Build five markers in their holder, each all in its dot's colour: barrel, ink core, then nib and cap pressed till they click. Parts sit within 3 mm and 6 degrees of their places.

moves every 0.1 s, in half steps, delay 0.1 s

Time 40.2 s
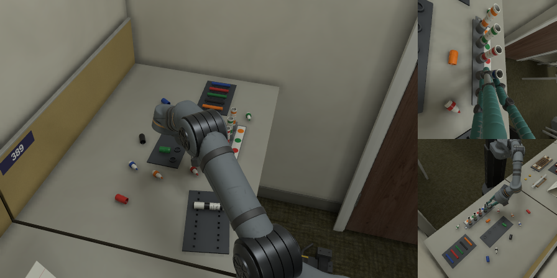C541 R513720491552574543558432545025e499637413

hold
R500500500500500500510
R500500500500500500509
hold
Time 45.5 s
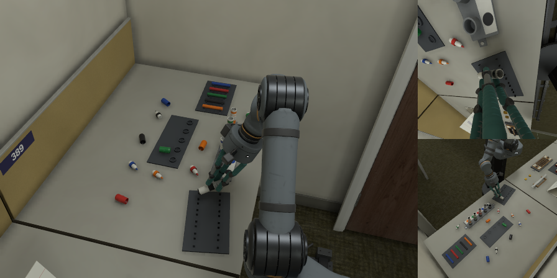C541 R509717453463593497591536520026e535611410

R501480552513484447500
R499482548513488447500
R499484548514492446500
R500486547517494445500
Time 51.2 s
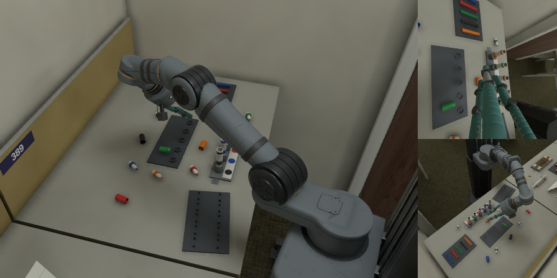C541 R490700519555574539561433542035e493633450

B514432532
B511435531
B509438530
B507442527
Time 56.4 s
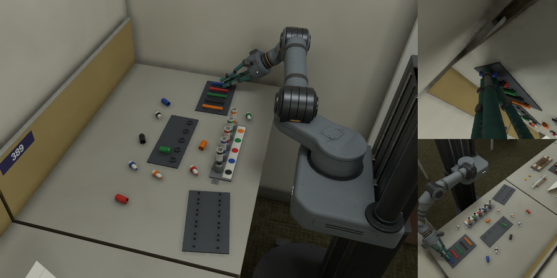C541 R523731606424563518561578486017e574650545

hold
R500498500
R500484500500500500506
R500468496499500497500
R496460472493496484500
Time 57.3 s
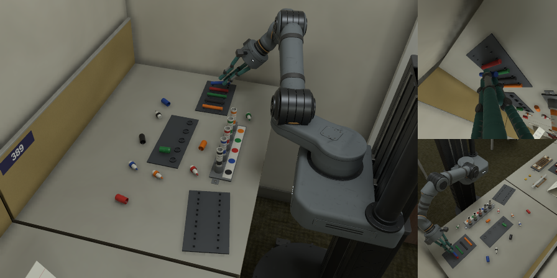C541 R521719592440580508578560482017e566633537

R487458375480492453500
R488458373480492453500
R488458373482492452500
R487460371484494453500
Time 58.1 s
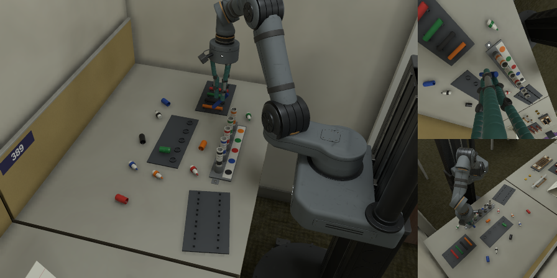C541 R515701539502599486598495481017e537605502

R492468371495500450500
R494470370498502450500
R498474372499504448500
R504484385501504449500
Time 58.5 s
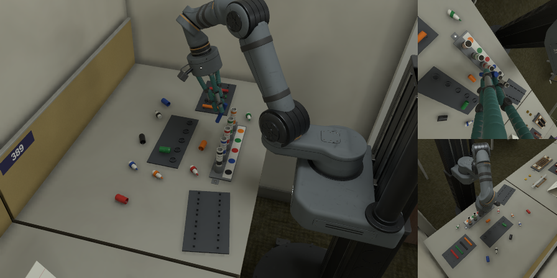C541 R513695511536592484590461481017e525603486

R505492407501504452500
R504500444501502468500
R501506479499500486500
R502506497
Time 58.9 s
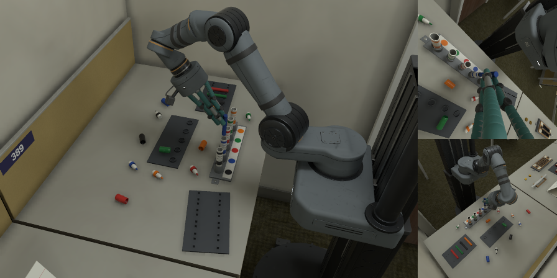C541 R513694495560578484576438479017e513608478

hold
R500500500500502500500
hold
hold
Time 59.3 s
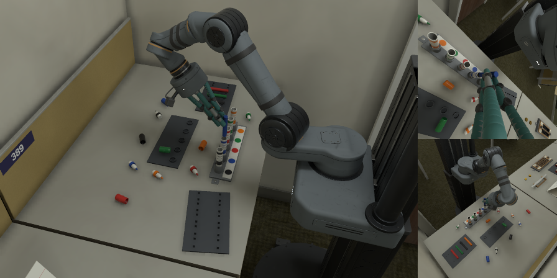C541 R513694495560578483575437478017e512609478

R501506498
R500514496
R499524497
R498530499
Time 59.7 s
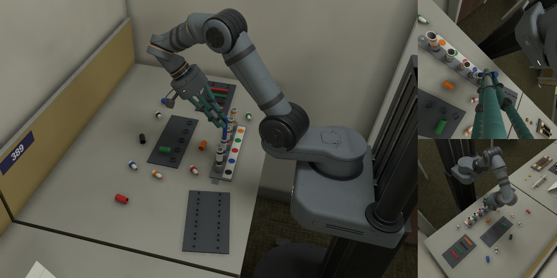C541 R513696494560578483575437478017e511609478

R500540500
R500546500501500503500
R500544500
R499536502
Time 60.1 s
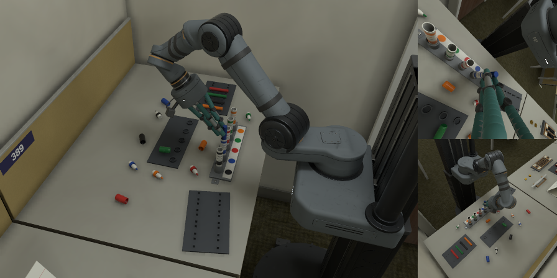C541 R513705494560578483575437478017e509613480

R499520502
hold
hold
hold
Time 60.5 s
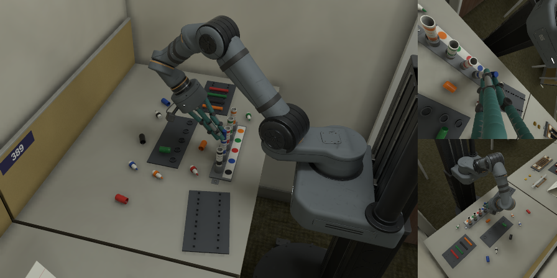C541 R513709494560578483575438478017e507615480

hold
R500500500500500500510
hold
hold
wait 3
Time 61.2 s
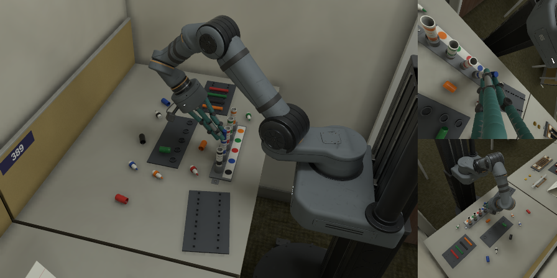C541 R513709494560578483575438478020e508615480

hold
hold
R498498499
R490488501
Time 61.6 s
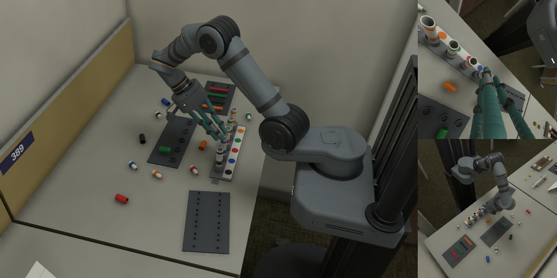C541 R513709494560578483575438478027e508615480

R483478509499500502500
R484480526497498517500
R492488549494496534500
R501496575492496549500
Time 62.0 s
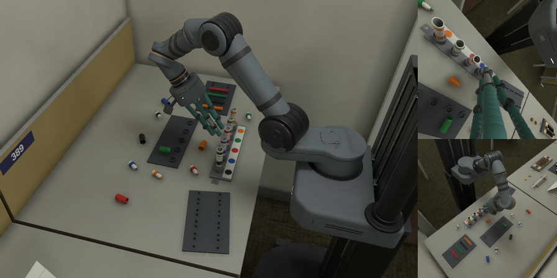C541 R510705498553583483581444480027e509613481

R507504597492496556497
R509508608494498560500e585476549
R511512609499498560500e584484551
R515516607506500560500
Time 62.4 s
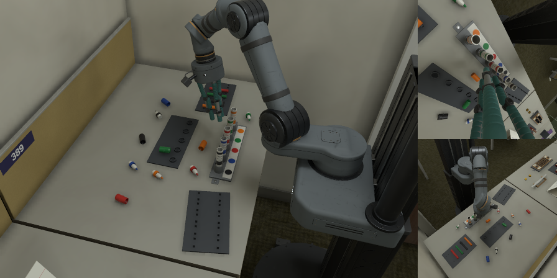C541 R512706519516596479597480484024e526606490

R518518609511502558500
R521522608514504555500
R523526605517506553500
R522532600518508548500
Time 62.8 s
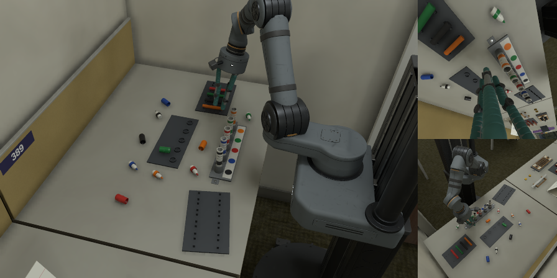C541 R516710542476596487596522483024e543605502

R522534595519510546500
R521536592520512545500
R520534587521512543500
R516532575522512541500
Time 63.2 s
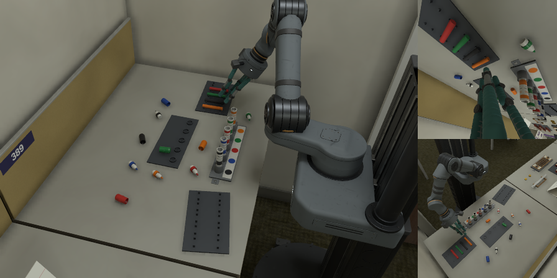C541 R522717563446584503583553482024e558613516

R510530560519512537500
R503522537514510527500
R495512516508506514500
hold
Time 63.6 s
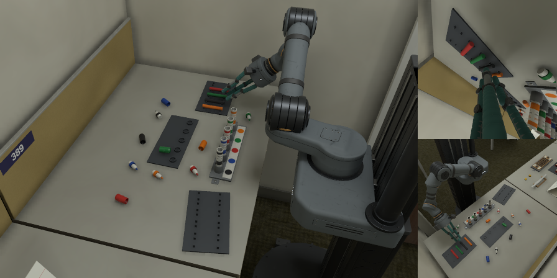C541 R525723574429569516567573484024e569625525

hold
hold
hold
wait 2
R497500498
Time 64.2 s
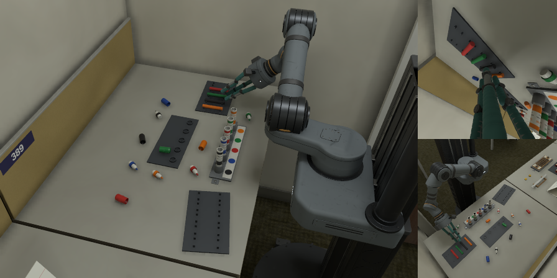C541 R524723574429568517566573484024e569626525

hold
hold
hold
R487514502
R474528505
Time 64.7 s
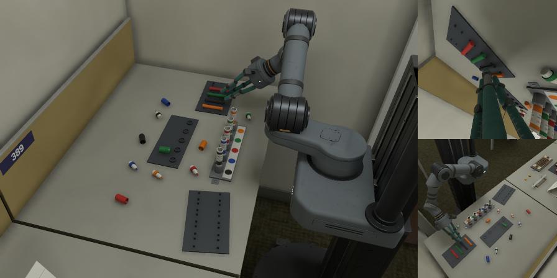C541 R523723573429568517566573484024e569626525

R468534506
R470530507
R478520505
R486512503500500500490
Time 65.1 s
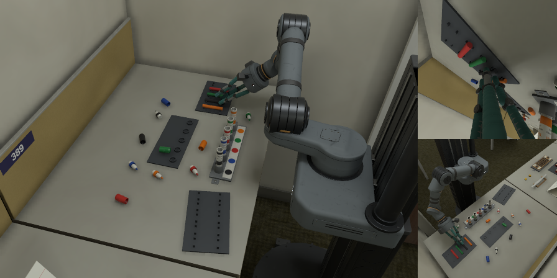C541 R517729575429568517566573484024e565631527

R495506501
hold
hold
hold
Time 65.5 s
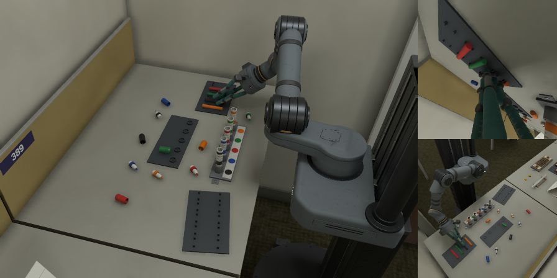C541 R516731575429568517566573484017e564633528

hold
R500498500500500500506
R500486500
R499470497499500497500
R499460478494494487500
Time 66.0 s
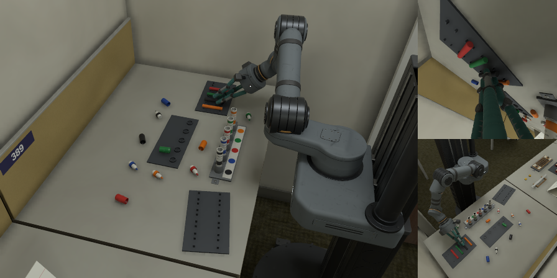C541 R516729575429568517566573484017e564632528

R495456455487488476500
R494456429483484466500
R495456408480484460500
R495456396481484458500
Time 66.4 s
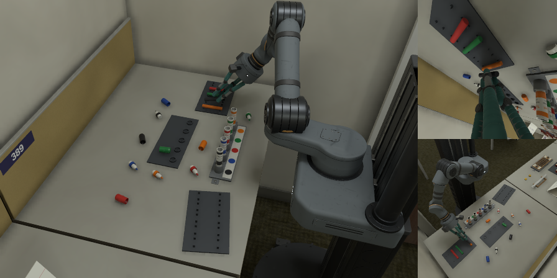C541 R515719564442581505580558484017e558619521

R494456394481484458500
R493458391481486458500
R492458390481490454500
R491460387483492450500
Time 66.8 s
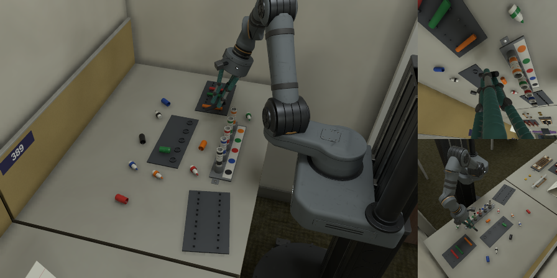C541 R513710541469594489595530487017e547605506

R491460387486494450500
R493462388489498449500
R493464388491500445500
R490466389494502445500
